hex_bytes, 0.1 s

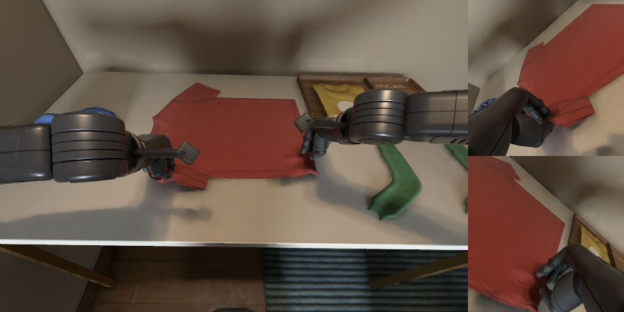R 205 382 344, 0 100 0, -1 0 100, 9, tips 11 34 119, 26 58 128, 3 57 125, -12 58 122, -28 58 109. L -142 367 259, 0 100 0, 0 0 -100, 0, tips 18 -45 122, 23 -58 126, 4 -51 123, -12 -49 122, -27 -51 109. Base. Head 0 36. Camera 1208, 2 76 65, 100 -2 0

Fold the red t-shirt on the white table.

8087E57F5800800800C4F800800800800800800807814801800814800800812800800800800800800800FFF800800800800800800800800800800800800800800800800800800800800
